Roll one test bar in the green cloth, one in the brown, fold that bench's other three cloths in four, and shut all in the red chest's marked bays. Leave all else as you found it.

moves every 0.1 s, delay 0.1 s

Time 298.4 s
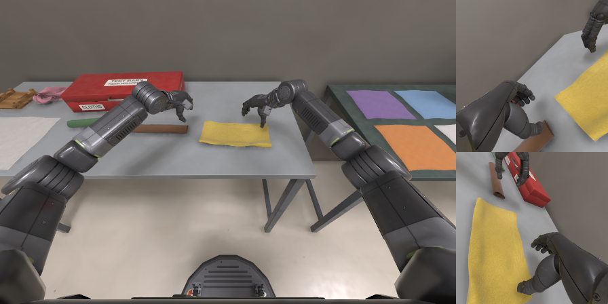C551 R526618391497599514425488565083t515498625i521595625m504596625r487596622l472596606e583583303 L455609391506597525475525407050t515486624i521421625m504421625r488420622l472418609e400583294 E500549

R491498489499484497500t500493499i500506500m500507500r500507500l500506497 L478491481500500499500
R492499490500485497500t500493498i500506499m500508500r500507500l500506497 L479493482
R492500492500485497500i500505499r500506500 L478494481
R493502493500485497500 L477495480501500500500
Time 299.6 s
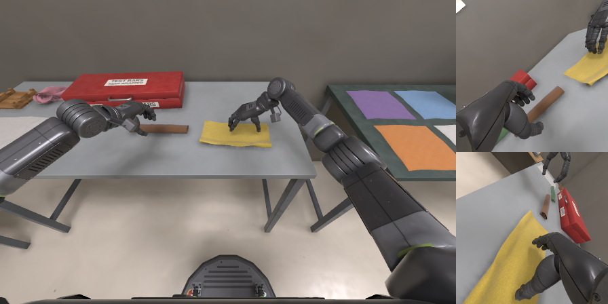C551 R517626384501599514400499508096t515488623i521606624m504606625r487607622l472604602e571581308 L425604365508595530476531408050t515486624i521421625m504421625r488420622l472418609e372575263 E500549

R501511499 L491499489502500499500
R501510499 L492499490
R501508499 L494498493501500500500
R501505499 L497498495501500500500
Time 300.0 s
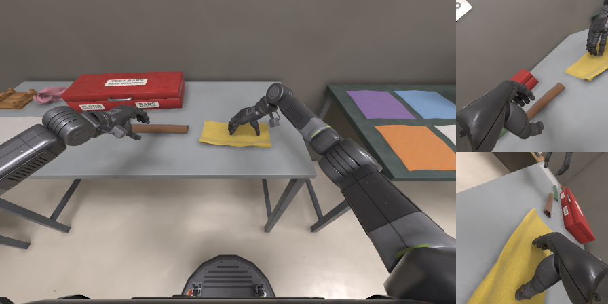C551 R517630384500599514400499508096t515488623i521606624m504606625r487607622l472604602e570582307 L422604361509594532476533409050t515486624i521421625m504421625r488420622l472418609e369573258 E500549

R501502499
hold
L501499499
hold
Rt501500500
hold
L501499500
L502499500
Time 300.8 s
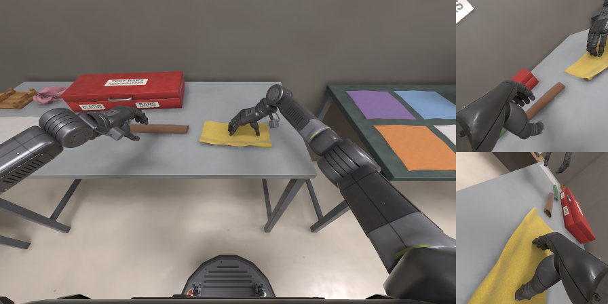C551 R517631384500599514400499508096t515488623i521606624m504606625r487607622l472604602e570583307 L421604361509594533476534409050t515486624i521421625m504421625r488420622l472418609e368572257 E500549

hold
Rt500501500
hold
Rt501502500
Rt501503500
Rt501504501
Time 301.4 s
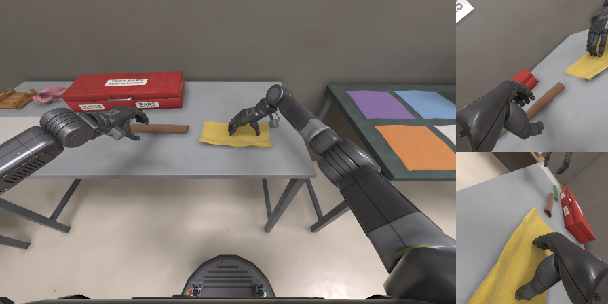C551 R517631384500599514400499508096t515488622i521606624m504606625r487607622l472604602e570583307 L421604361509594533476534409050t515486624i521421625m504421625r488420622l472418609e368572257 E500549

hold
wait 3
R501502499
R501503499500500501500
R500503497500502501500
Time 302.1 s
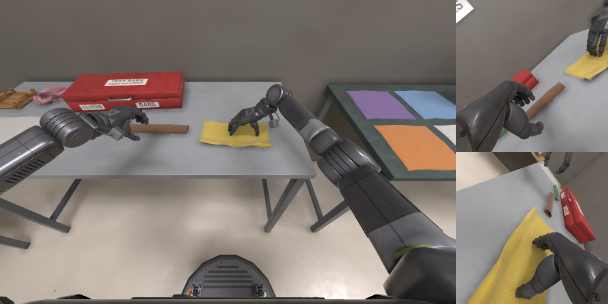C550 R517631384500599514400499508096t516490623i521606624m504607625r487607622l472604602e570583307 L421604361509594533476534409050t515486624i521421625m504421625r488420622l472418609e368572257 E500549

R499503495499505501500
R497503493499508500500e512505495
R496503491499511500500
R495503488499514501500
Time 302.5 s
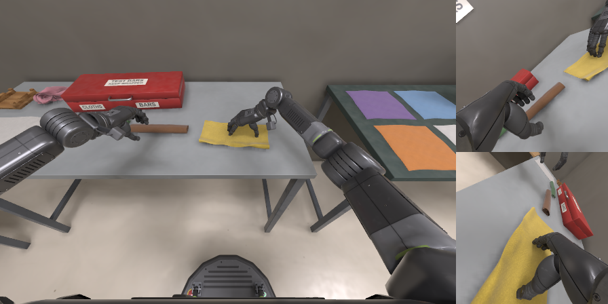C551 R516631382501599514401499516096t514490623i521606624m504607625r487607622l472604602e573584306 L421604361509594533476534409050t515486624i521421625m504421625r488420622l472418609e368572257 E500549

R494503487498516501500t503502500
R493503487498516501500
R493503487498516501500t504501500
R493503486498516501500t504501501
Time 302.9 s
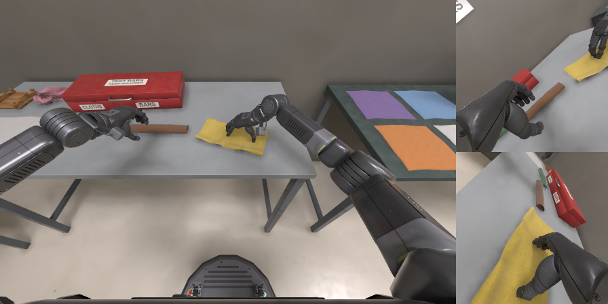C550 R513631378503599512408498538096t514491622i521606624m504607625r487606622l472604602e579588303 L421604361509594533476534409050t515486624i521421625m504421625r488420622l472418609e368572257 E500549

R493503486499516502500t505501501
R494503487499516502500
R493503486498517501500t505502501
R492503486498517501500
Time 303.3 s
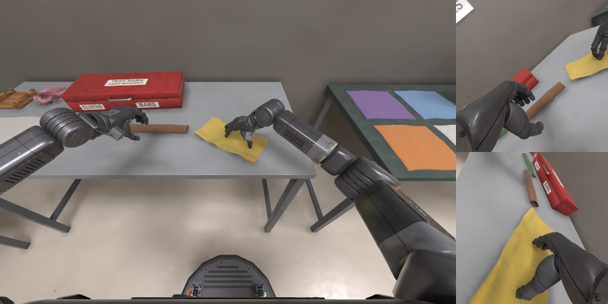C550 R510631373504600509419498559096t515490623i521606624m504607625r487606622l472604602e582590300 L421604361509594533476534409050t515486624i521421625m504421625r488420622l472418609e368572257 E500549

R492503486499517502500
R493503485499517502500
R493503485499518502500m501499500
R493503486499518502500
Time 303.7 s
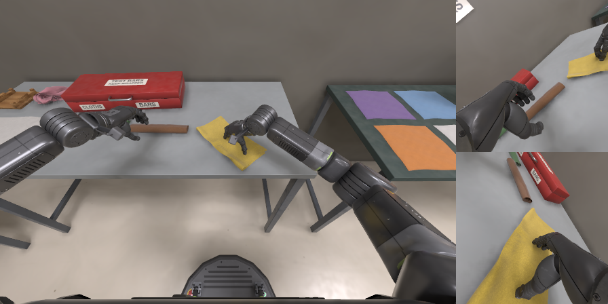C550 R506631367504600506437498578096t516490623i521606624m504607625r487606622l472604602e581594298 L421604361509594533476534409050t515486624i521421625m504421625r488420622l472418609e368572257 E500549

R492503486499517502500
R493503487500517502500
R493503487500517502500m500499500
R494503487500516501500
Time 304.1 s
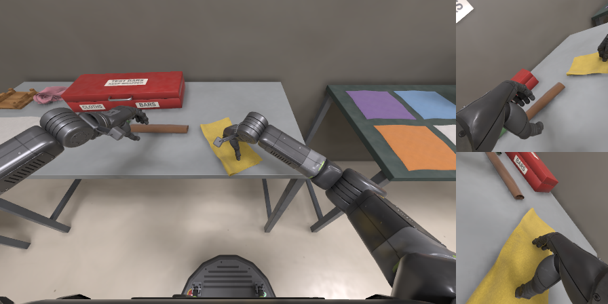C550 R503631363503600504458498591096t516490623i521606624m504607625r487607622l472604602e578598297 L421604361509594533476534409050t515486624i521421625m504421625r488420622l472418609e368572257 E500549

R493503487500516501500t502501500e490507497
R493504487500516502500
R493503486500516502500
R494503487500515501500
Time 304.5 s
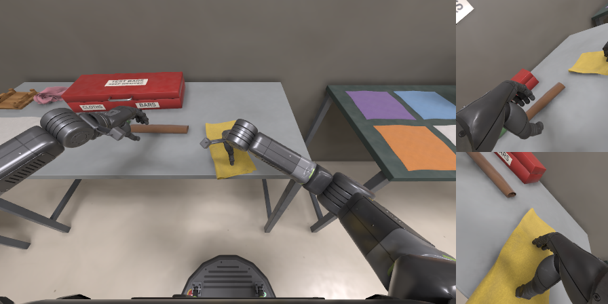C550 R500631358501600502481498598096t515491623i521606624m504607625r487607622l472604602e573601296 L421604361509594533476534409050t515486624i521421625m504421625r488420622l472418609e368572257 E500549

R495503489501513501500m499499501
R497503491501510501500
R498504494500507501500
R499504496m500498500
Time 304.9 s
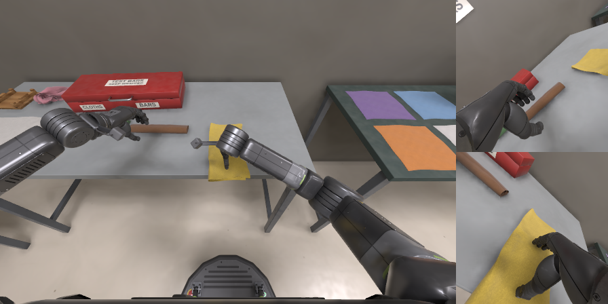C550 R497631354500600502499498600096t516491623i521606624m503608625r487606622l472604602e567604295 L421604361509594533476534409050t515486624i521421625m504421625r488420622l472418609e369572258 E500549

hold
Rm500497501
Rm500497501
Rm501497501
hold
Rm501496500
hold
Rt502501500m500497501
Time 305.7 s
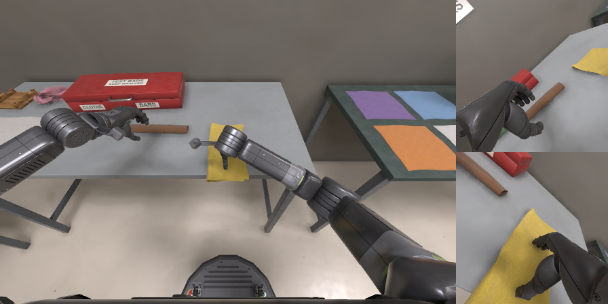C550 R497631354500600502499498600096t516491623i521606624m504607625r487606622l472604602e567604295 L421604361509594533476534409050t515486624i521421625m504421625r488420622l472418609e368572258 E500549

Rm500498501
hold
Rt501501501
Rt501502501
